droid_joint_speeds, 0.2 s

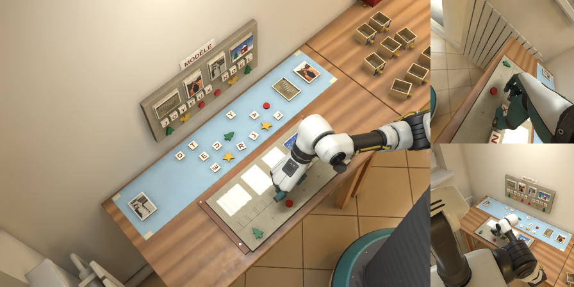R joints 2 23 117 36 -85 -17, 419 -271 48, -7 -4 -100, 86 51 -8, 24, tips 17 19 106, 16 74 107, 6 43 74, -10 40 66, -21 39 59. Torso joints 370. Base. Camera 623 213 1298, -2 -48 -88, -98 19 -8

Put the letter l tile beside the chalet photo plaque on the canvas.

[-0.15, 1.04, -0.13, 0.88, 0.59, 0.23, 0.75, 0.000, 0.000, 0.000, 0.000, 0.000, 0.000, 0.000, 0.000, 0.000, 0.000, 0.000, 0.000, 0.000, 0.000, 0.000, 0.000, 0.000, 0.000, 0.00]
